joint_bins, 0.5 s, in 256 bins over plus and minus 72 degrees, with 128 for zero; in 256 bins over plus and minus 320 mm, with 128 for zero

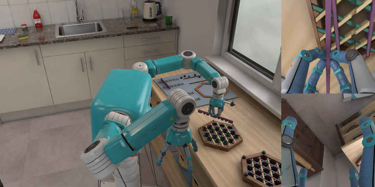R joints 169 108 -129 110 120 -115 -1, 303 -445 345, 0 0 -100, 83 56 0, 126, tips 0 -73 123, 72 0 123, 0 72 123, -72 0 123. L joints 92 51 -81 91 -84 83 -11, 514 184 85, 0 0 -100, 35 -94 0, 10, tips 0 12 122, 11 0 122, 0 -11 122, -11 0 122. Torso joints 316. Base. Camera 293 -1094 974, -14 85 -51, 99 15 -3

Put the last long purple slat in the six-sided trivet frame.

128 128 128 128 128 128 128 255 128 128 128 128 128 128 128 128 128 128 128 128 130 104 126 103 126 128 141 0 128 128 128 128 128 128 128 128 128 128 128 128 128 128 128 128
